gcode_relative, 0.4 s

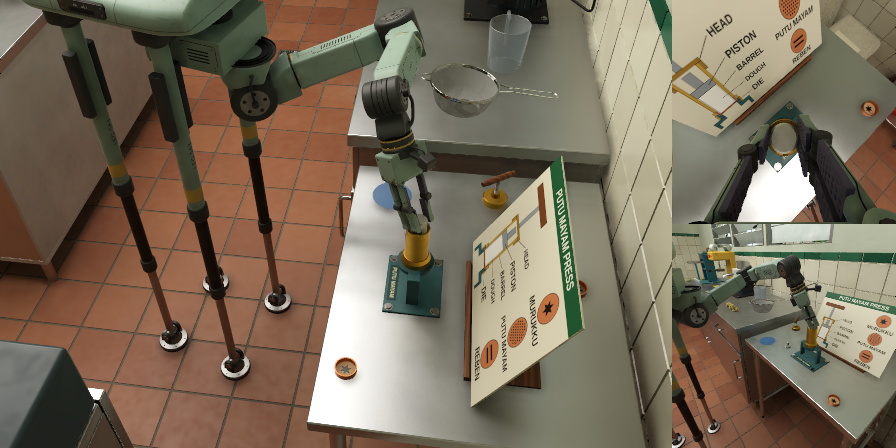R 715 -215 206, 39 -21 -90, -47 -88 0, 31. Base. Camera 986 -1131 1131, -31 64 -70, 91 41 -3

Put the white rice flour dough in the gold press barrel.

G91 G1 X0.0 Y-0.1 Z-0.4 A0.0 B0.0 C0.5 S41.5
